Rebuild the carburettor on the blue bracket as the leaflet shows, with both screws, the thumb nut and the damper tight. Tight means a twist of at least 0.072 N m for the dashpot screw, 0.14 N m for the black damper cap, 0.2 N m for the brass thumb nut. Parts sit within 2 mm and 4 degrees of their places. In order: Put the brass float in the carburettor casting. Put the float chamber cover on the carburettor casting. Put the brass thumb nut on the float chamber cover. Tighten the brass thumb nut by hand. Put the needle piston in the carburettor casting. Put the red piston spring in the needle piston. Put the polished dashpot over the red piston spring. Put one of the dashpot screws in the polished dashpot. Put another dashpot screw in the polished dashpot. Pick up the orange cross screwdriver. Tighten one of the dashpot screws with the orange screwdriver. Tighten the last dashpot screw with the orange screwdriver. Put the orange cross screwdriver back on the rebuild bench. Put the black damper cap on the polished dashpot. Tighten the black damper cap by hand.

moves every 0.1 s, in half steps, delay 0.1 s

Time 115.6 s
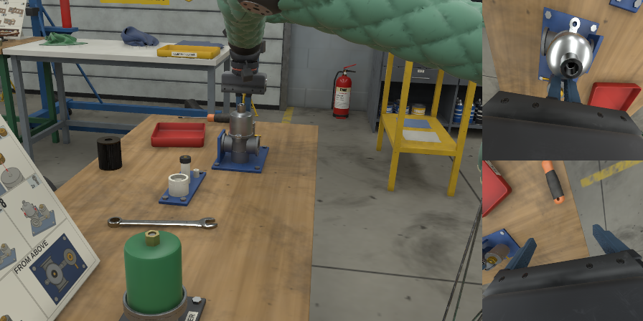C521 R503577636500600500528500596110e624524676 L500590560500600500401500514008e511496439

L502506496
L501506498
hold
L502498496
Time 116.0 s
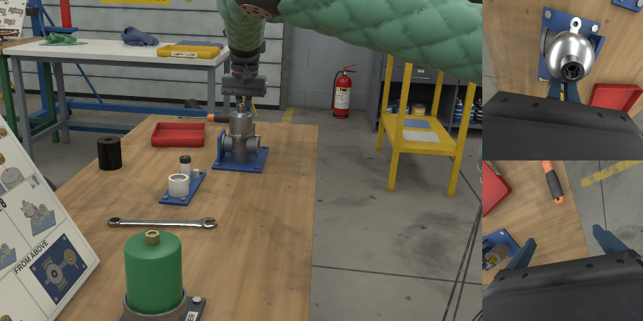C521 R504577636500600500528500596110e624524677 L500592559500600500401500514008e511497439

hold
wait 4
L501498498500500500514
hold
hold
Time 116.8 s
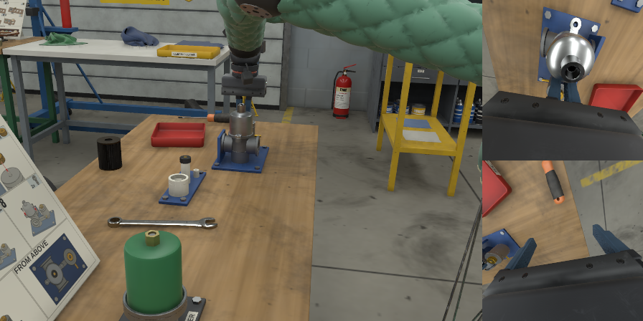C521 R503577636500600500528500596110e624524676 L500592559500600500401500514008e511497439

hold
L501494498
L502482496
L502466496
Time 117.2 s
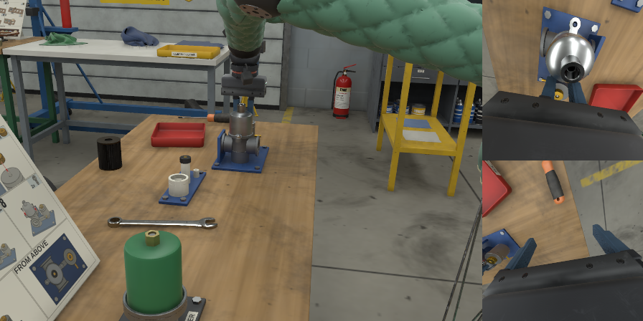C521 R503577636500600500528500596110e624524676 L500592559500600500401500514022e511497439

L504438497
L501420498502504501500
L497416494500520500500e508476497
L489426486500540500500
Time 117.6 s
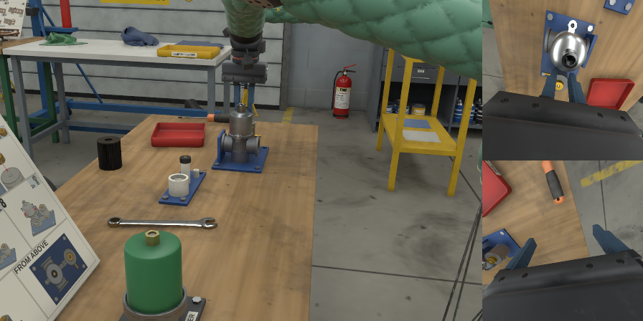C521 R504577636500600500528500596110e624524677 L500579559500600500401500517022e513491436

L477446470500562500500
L463472454500578500500
L456494446500586500500e489536465
L456504446500590500500
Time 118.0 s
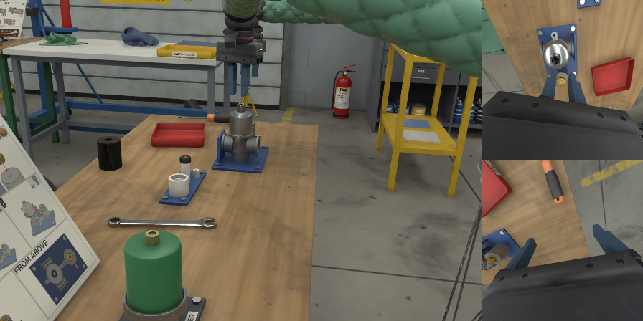C521 R503577636500600500528500596110e624524676 L494570553500600500420500560022e513493427

L461512453500590500500
L464518457500590500500e488550476
L466520458500590500500e490542479
L466522458499592502500e490544479
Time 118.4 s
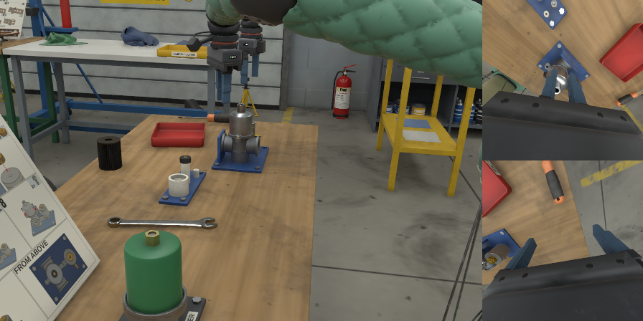C521 R503577636500600500528500596110e624524677 L485573543500600500474500596022e511501418

L469524459499590502500e491544482
L469528459500590500500e492542485
L469530459500592500500
L468530461500592500500
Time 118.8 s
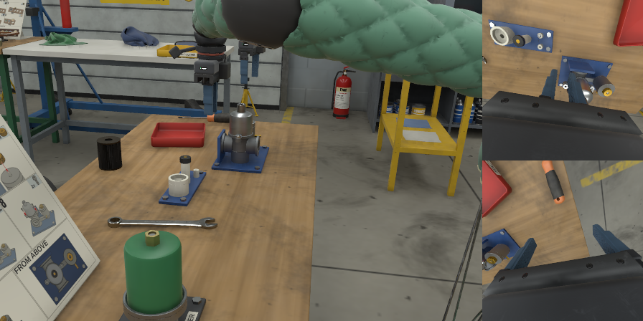C521 R503577636500600500528500596110e624524677 L478579535500600500539500592022e510508412

L470534462500590500500e494542490
L468536461500590500500
L468540461499590502500
L470544462499590502500e495548488
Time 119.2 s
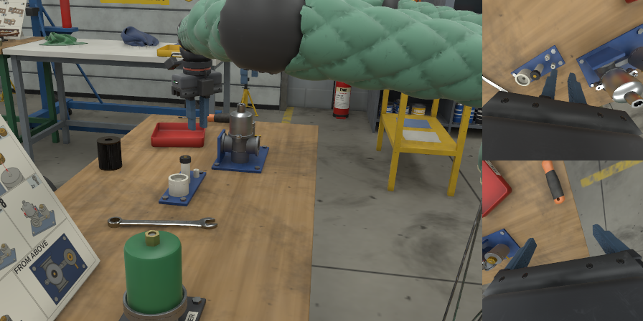C521 R503577636500600500528500596110e624524677 L471587527500600500587500549022e510516406

L474550464500582500500e496540495
L479550471500570500500
L487542482500550500500
L494526490500532500500
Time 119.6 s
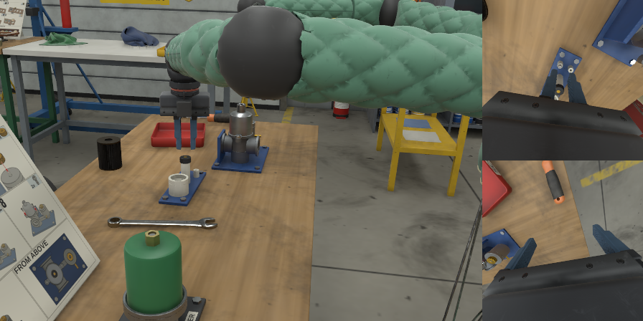C521 R504577636500600500528500596110e624525677 L466597521500600500600500501022e510521403

L500514496502516501500
hold
hold
hold
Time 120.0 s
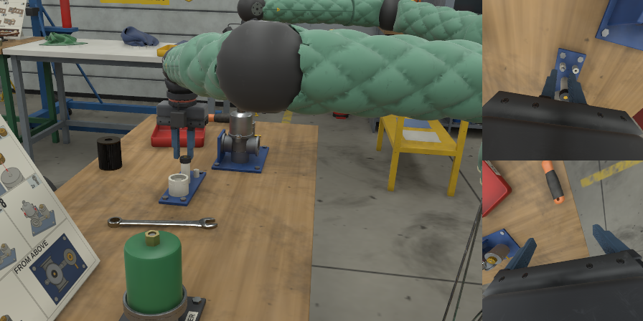C521 R504577636500600500528500596110e624525677 L465601520500600500599500486022e510524402

L501506498
L501514498
L501520498
L499520497
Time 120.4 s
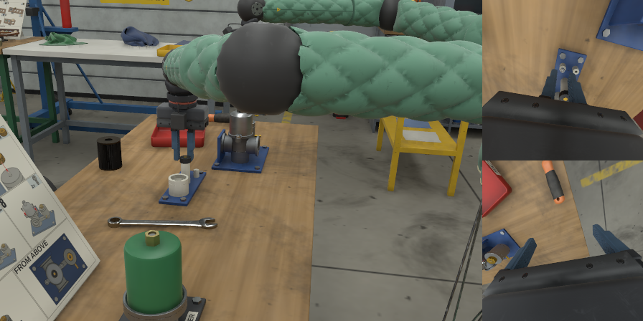C521 R503577636500600500528500596110e624525677 L465603520500600500599500486022e510525403

L502518496e494510520
L502514496e494508520
L501506498e495512513
hold
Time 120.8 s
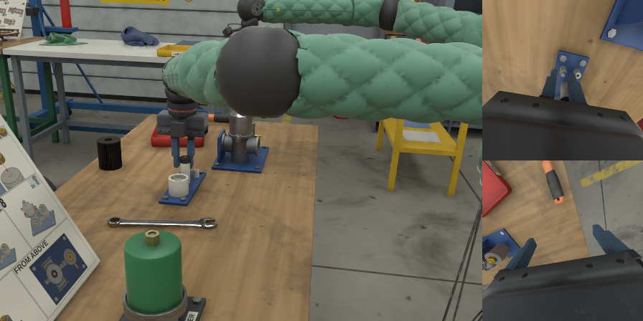C521 R503577636500600500528500596110e624524677 L465607520500600500599500486022e509526403

hold
hold
L503496499500500500478
hold
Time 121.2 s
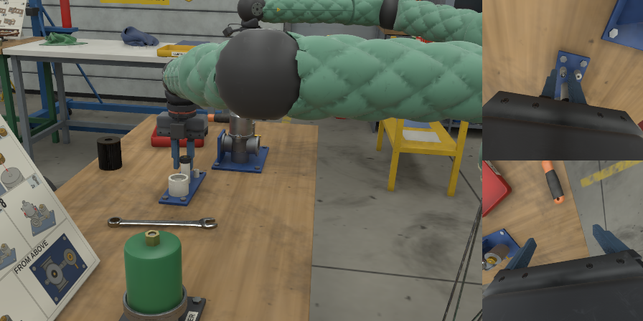C521 R503577636500600500528500596110e624524677 L465608520500600501599500486022e509526403

hold
hold
hold
hold
L502486496
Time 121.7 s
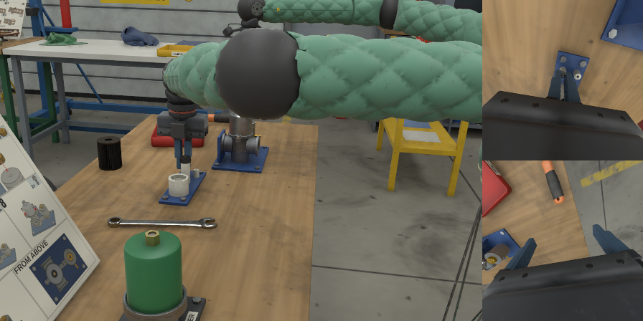C521 R503577636500600500528500596110e624524677 L465607520500600500599500486008e509526403

L504472497
L512452504
L526440511
L550428526e498470521
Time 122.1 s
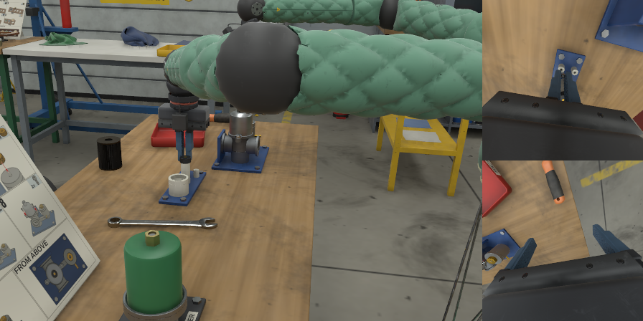C521 R503577636500600500528500596110e624524677 L467601521500600501599500486008e510524403

L570426538e497462532
L585432549
L591442550
L586458547
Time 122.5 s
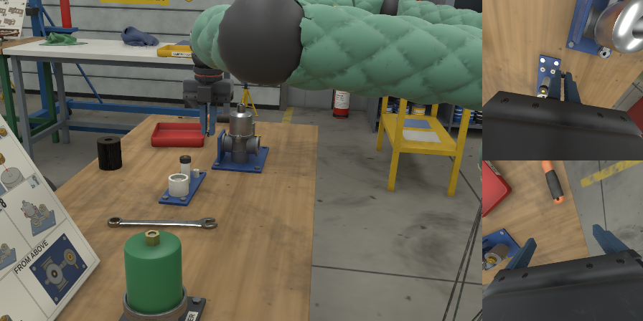C521 R504577636500600500528500596110e624524677 L484586531499600500599501486008e510514407

L578472540
L559498530e493500535
L537516519
L517524506
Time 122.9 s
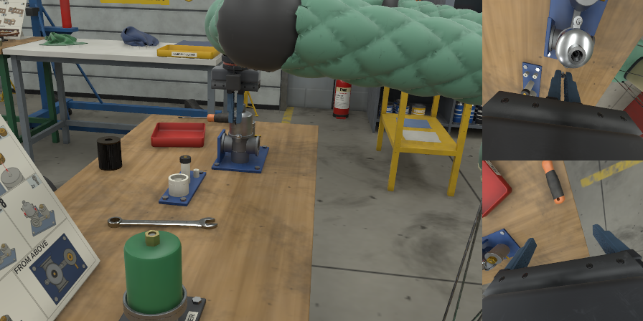C521 R503577636500600500528500596110e624523677 L496584538500600500599500486008e509512413

L507526499
L502514496
hold
hold
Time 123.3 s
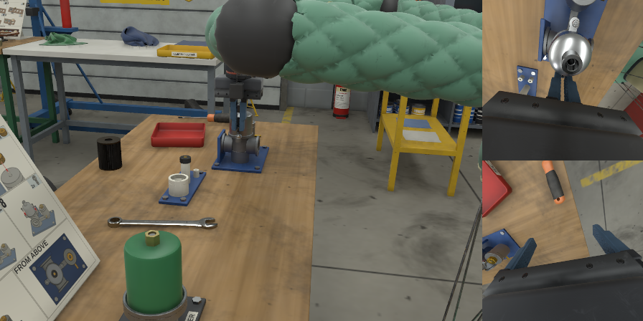C521 R503577636500600500528500596110e624524677 L497588538500600500599500486008e509515413

hold
L503500499
L500502500
L501506498
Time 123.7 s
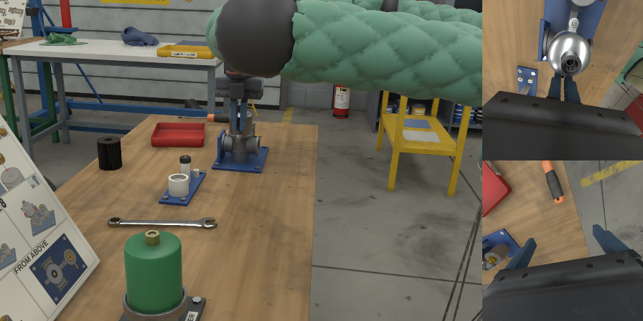C521 R504577636500600500528500596110e624523677 L497589539500600500599500486008e508515413

L501506498
L501508498
L501506498
L504506497
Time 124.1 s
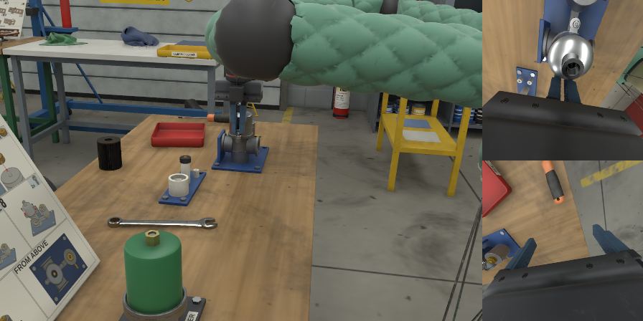C521 R503577636500600500528500596110e624523677 L497591539500600500599500486008e508516413

L504506497
L501504498
hold
hold
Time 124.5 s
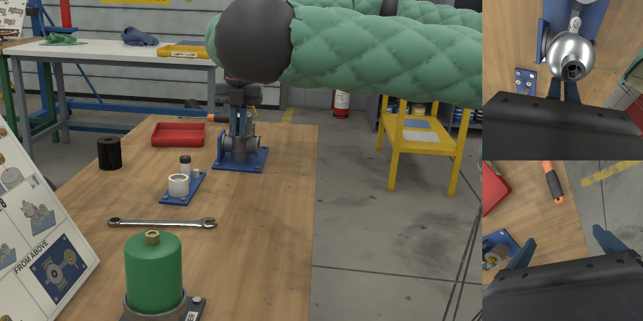C521 R503577636500600500528500596110e624523677 L497592539500600500599500486008e508517414

hold
R501496498500500500460 L501498498500500500540
R501496498500500500460 L501498498502500501540
R502496496500500500460 L501498498502500501540
R502496496500500500460 L503498499500500500540
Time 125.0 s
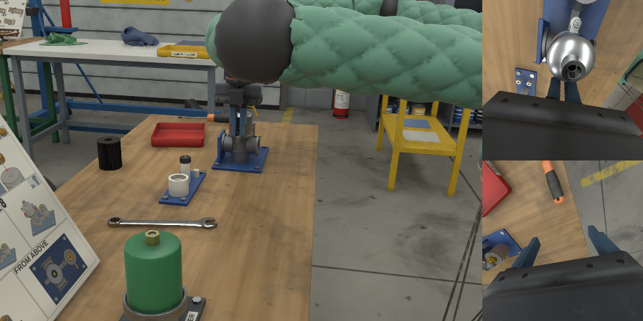C521 R503577636500600500528500596072e624524677 L497592539500600501599500486031e508517413

R502496496500500500480 L504496497500500500524
hold
R501496498502502501500 L502494496
R496500500502510501500 L501484498
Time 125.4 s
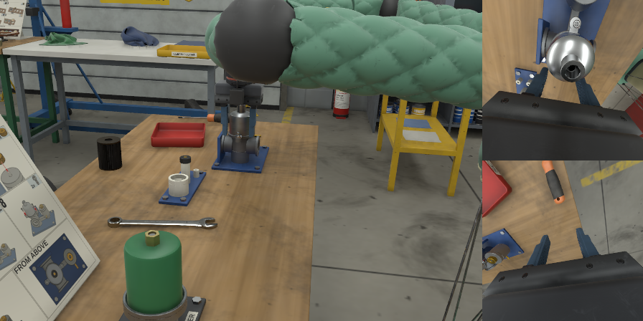C521 R503577636500600500528500596052e624524677 L497592539500600501599500486055e508517413

R488504501500522500500 L501470498
R479510502500542500500 L501448498e502478510
R470514505500560500500 L501430498500498500500e503470511
R468518506500576500500 L500418504505490498500e504472505
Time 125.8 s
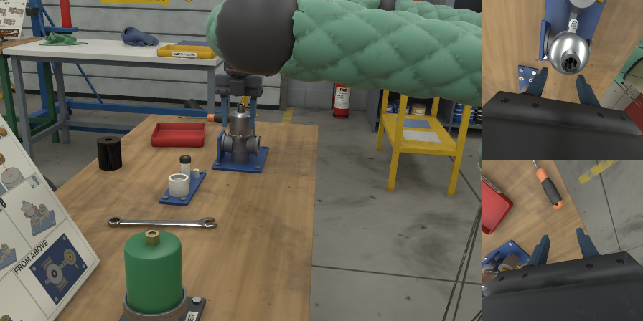C521 R499580637500600500554500584052e620524675 L497582539500600501599500486055e509511413

R466518505500586500500 L498424512511478497500e503484504
R466518505502592501500 L490424533521458490500e500496504
R468518506502592501500 L484430553529440483500e496510507
R470518505502590501500 L480436564534430477500e494518511
